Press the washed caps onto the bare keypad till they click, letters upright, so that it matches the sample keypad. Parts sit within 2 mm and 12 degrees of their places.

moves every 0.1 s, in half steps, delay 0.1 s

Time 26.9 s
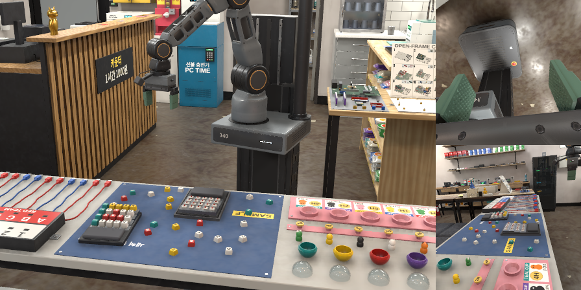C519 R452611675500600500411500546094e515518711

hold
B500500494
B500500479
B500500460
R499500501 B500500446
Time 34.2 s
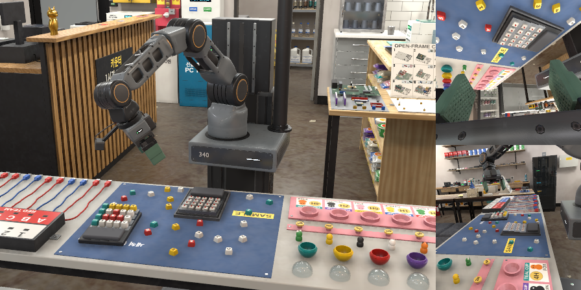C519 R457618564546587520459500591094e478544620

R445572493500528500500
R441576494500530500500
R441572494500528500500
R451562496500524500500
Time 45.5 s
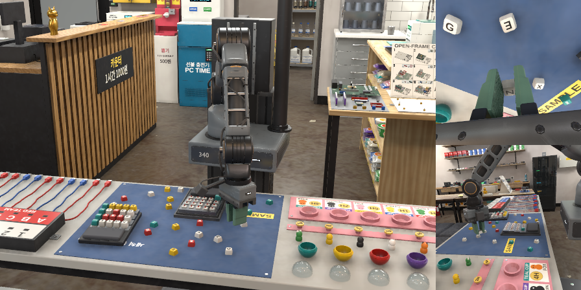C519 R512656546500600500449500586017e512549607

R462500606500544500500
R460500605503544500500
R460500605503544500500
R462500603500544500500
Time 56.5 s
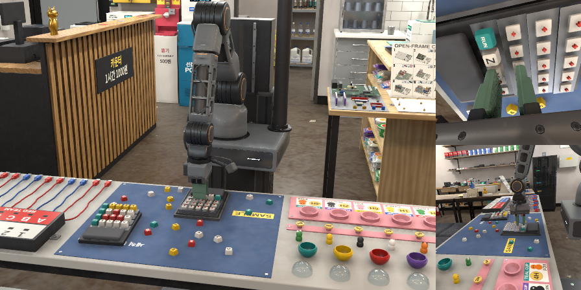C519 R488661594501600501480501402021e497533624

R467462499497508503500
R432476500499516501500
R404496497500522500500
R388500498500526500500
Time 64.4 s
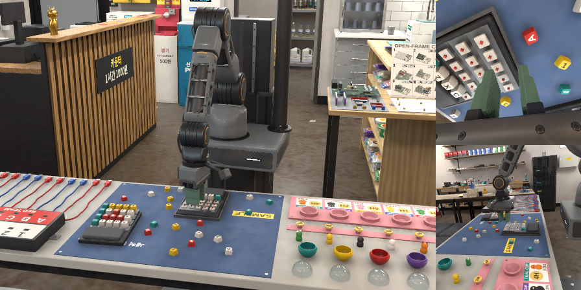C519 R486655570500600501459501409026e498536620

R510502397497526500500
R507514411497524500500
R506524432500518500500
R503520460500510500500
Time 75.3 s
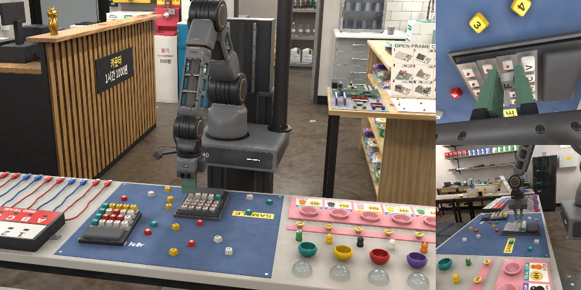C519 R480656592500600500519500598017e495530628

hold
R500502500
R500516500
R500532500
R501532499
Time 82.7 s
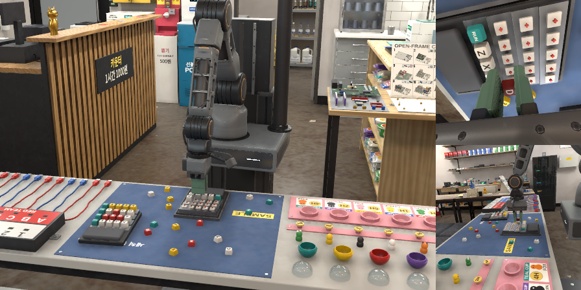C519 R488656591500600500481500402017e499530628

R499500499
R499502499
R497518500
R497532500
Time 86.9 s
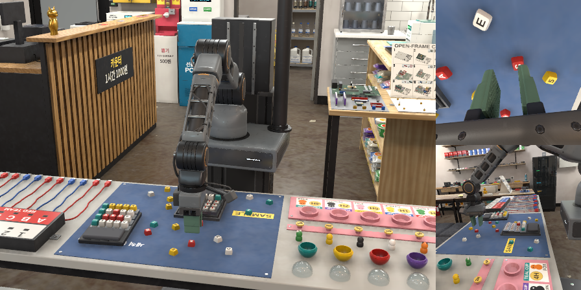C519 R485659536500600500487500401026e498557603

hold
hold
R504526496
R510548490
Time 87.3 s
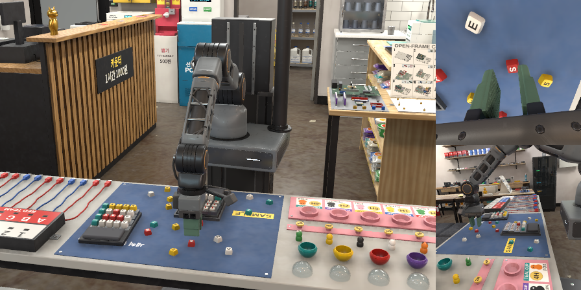C519 R485659535500600500487500401026e498559602

R509548492500502500500
R503528497
R500516500
R500512500500500500488
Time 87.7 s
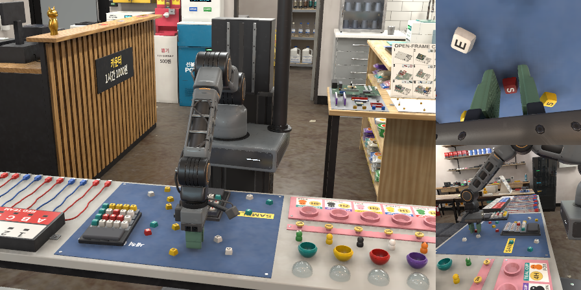C519 R486667534500600500486500401026e498565599

hold
R500506500
hold
hold
hold
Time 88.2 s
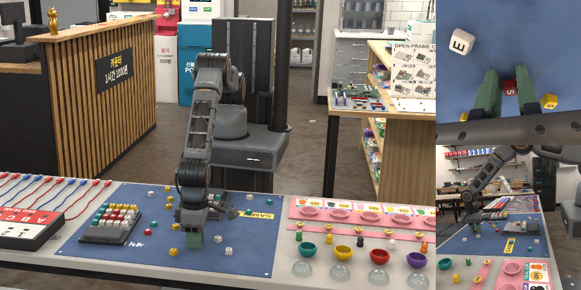C519 R486668533500600500486500401017e498566599

R500500500
R500472500500500500496
R500438506
R503430537
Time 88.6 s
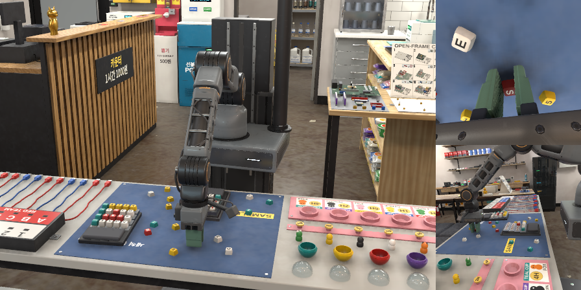C519 R486664533500600500486500401017e499565599

R507450572500502500500
R511474602
R512490617500504500500
R512500626
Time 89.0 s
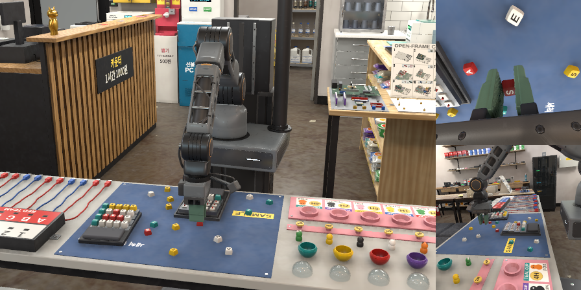C519 R488655549500600500485500401017e500549608

R512500629503504500500
R512500629503504500500
R512500623501504499500
R511502605500504500500
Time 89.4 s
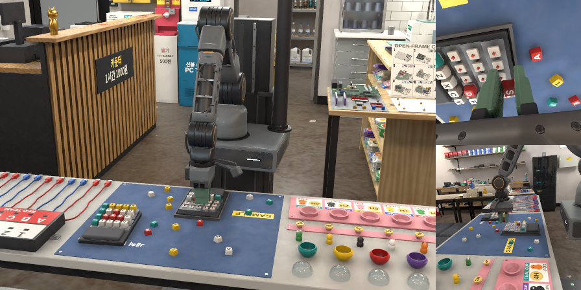C519 R491655576500600500482500402017e501536620

R508504582
R504504547
hold
R500500500
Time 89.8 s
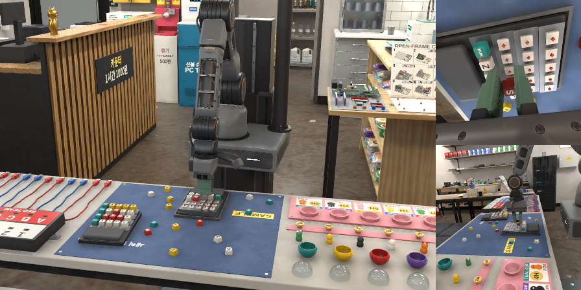C519 R492656590500600500481500402017e501530627

hold
R500502500
R499518499
R500532497
R500532497
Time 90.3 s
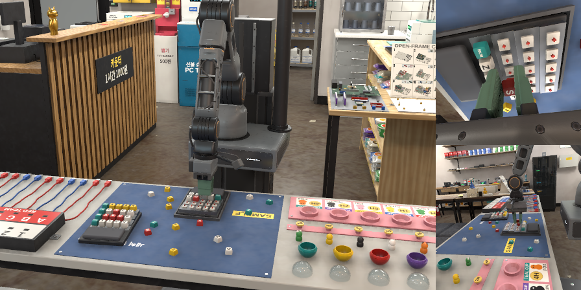C519 R492657590500600500481500402017e501531626

R501520499
hold
R500502500
hold
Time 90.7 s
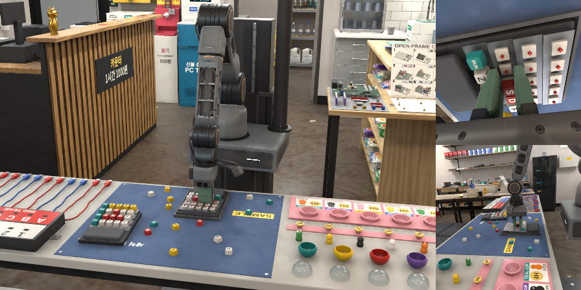C519 R492662590500600500481500402017e500534622

hold
R499500501500502500510
R500500500500500500503
R500500500500500500500
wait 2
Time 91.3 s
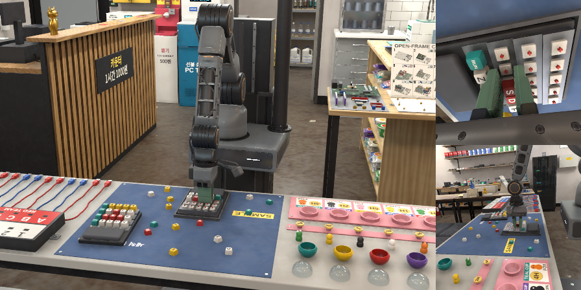C519 R492662590500600500481500402018e500534622

hold
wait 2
R500486500
R500472497
R499478487
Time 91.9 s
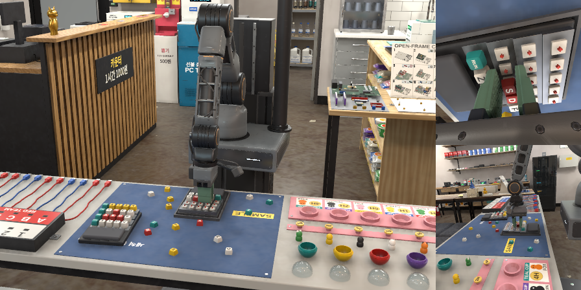C519 R492661590500600500480500402020e500533623

R496498479
R496522482
R497536494
R500530500
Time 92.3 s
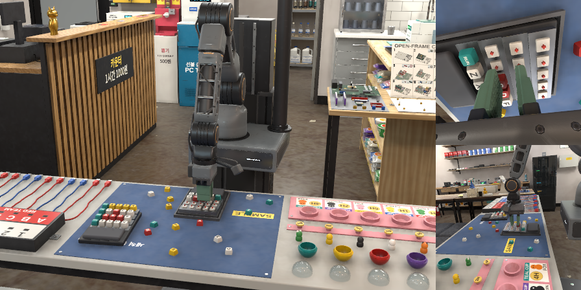C519 R492660586500600500480500402020e500534622

hold
hold
R499496501
R499470496499498499505
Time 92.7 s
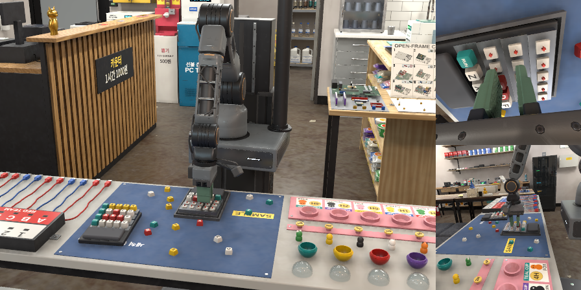C519 R492660586499600501480501402021e500534622

R493466473497494497500
R490480448499490499500
R485498422500486500500
R483504412499484501500
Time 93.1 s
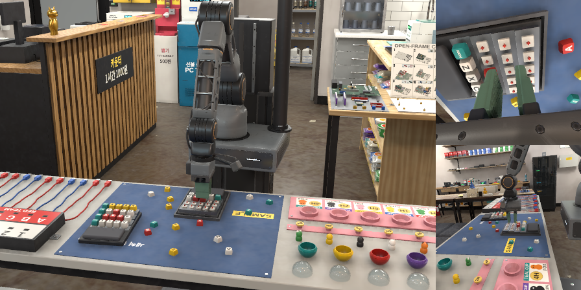C519 R490655581500600500484500401020e500533624

R483514421499486501500
R486524438500488500500
R493520465
hold
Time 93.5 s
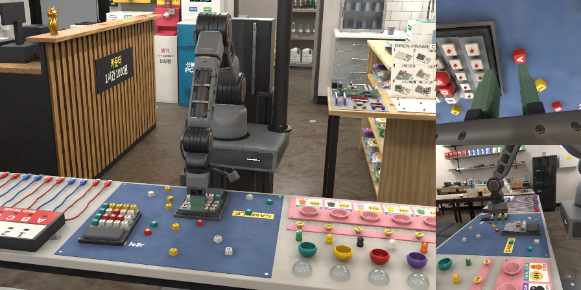C519 R487658565500600501494501400026e499541615

R500500500
hold
R499504499
R499524496
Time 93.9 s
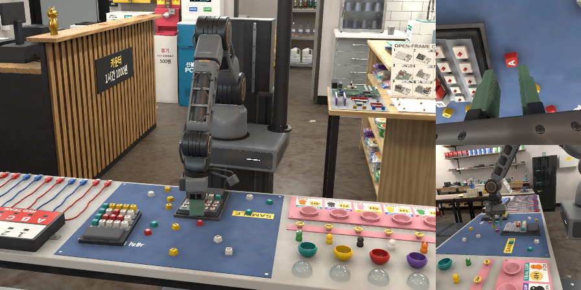C519 R487659564500600500495500400026e499542614

R496546493
R497546494
R499530499
R500516500
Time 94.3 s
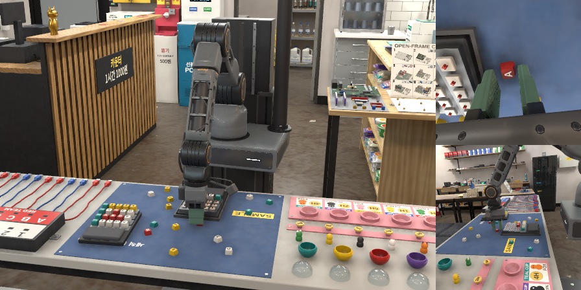C519 R486666562500600501495501400026e498547610

R500510500500500500488
R500506500
hold
hold
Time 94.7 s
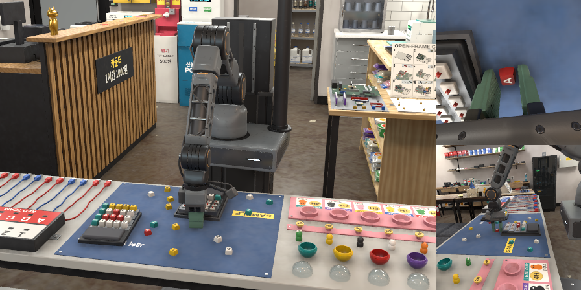C519 R486668562500600500495500400026e497548609

hold
hold
R500500500
R500470500500500500496
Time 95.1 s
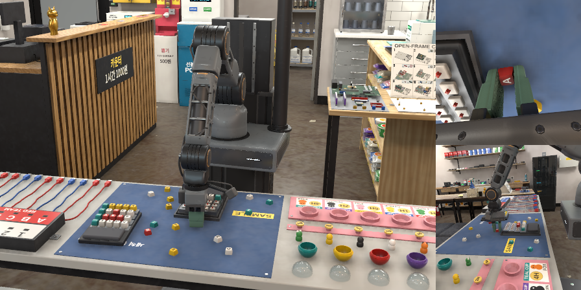C519 R486668562500600500495500400017e497548609

R501438501500506500500
R504432510500530500500
R507452518500560500500
R510476524500588500500
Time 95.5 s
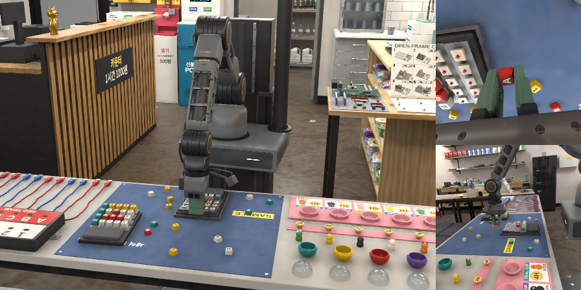C519 R487657564500600500481500402017e498542614

R511490528500602500500
R513498530500608500500
R513500530500610500500
R514500531501610499500
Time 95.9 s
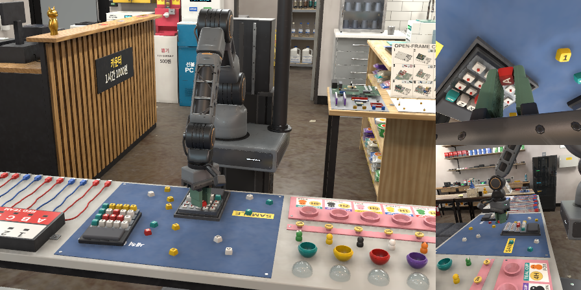C519 R489655569499600500420500440017e500537618

R514500531500610497500
R513500530500610500500
R511502531500610500500
R513500530500610500500
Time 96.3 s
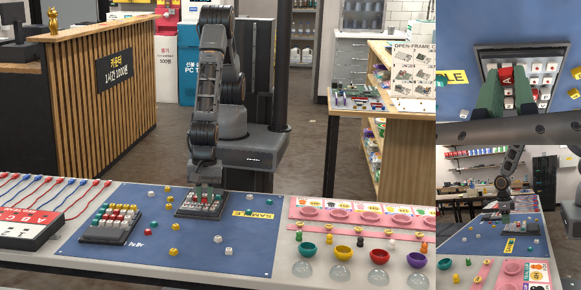C519 R492655576500600500401500514017e501535621

R511500531500610500500
R513500530500610500500
R513500530500610500500
R513500530500610500500
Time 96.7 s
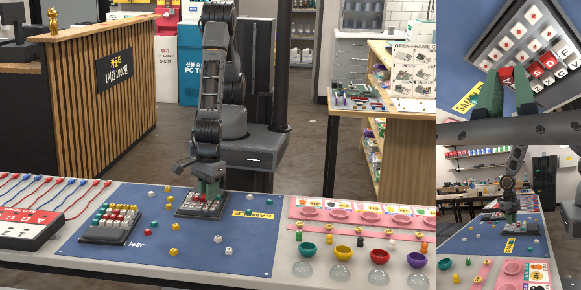C519 R495655582500600500440500580017e502532624

R513500530499608499500
R510502527499592499500
R507502521500572500500
R504502510501542499500
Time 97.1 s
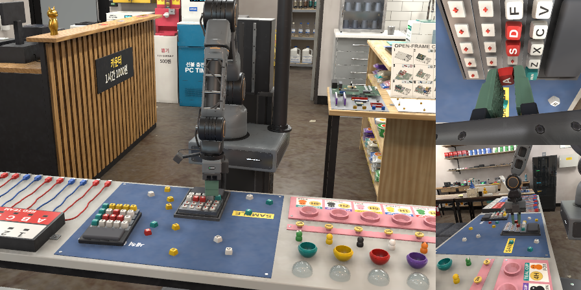C519 R497656588500600500507500600017e504530626

hold
R500500500500502500500
hold
hold
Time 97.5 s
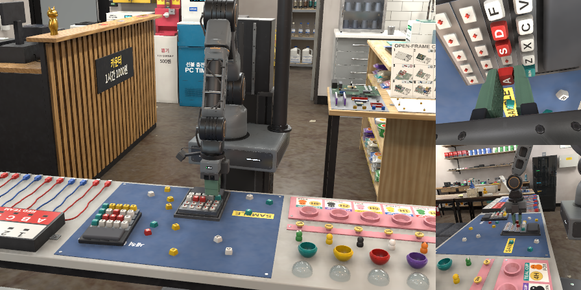C519 R497656589500600500519500598017e504530626

R499518499
R499534499
R499534499
R500520500
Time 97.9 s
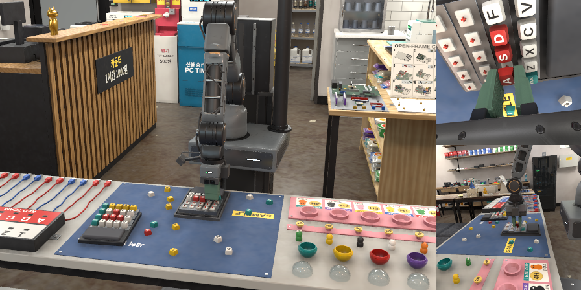C519 R497660589500600500519500598017e503532624

hold
R500502500
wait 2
R500500500500502500510
R500500500500502500503
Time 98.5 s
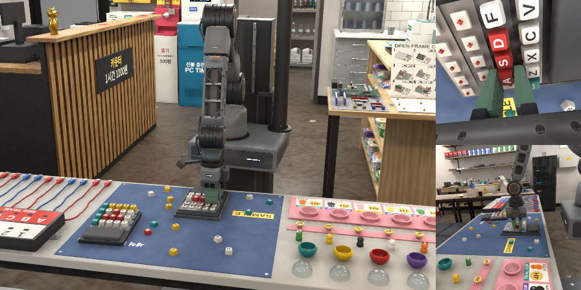C519 R497662589500600500519500598017e503534621

R500500500500500500500
hold
hold
hold
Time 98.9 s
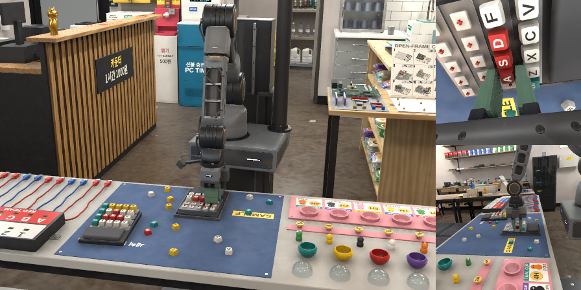C519 R497662589500600500519500598020e503534621

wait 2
R500486500
R500474497
R497478489
R496498479
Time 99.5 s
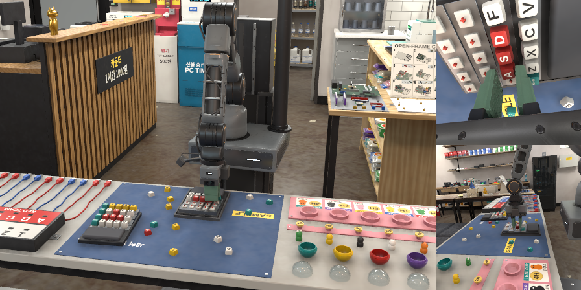C519 R497659588500600500519500598020e503532623

R496522482
R499536493
R500530500
hold
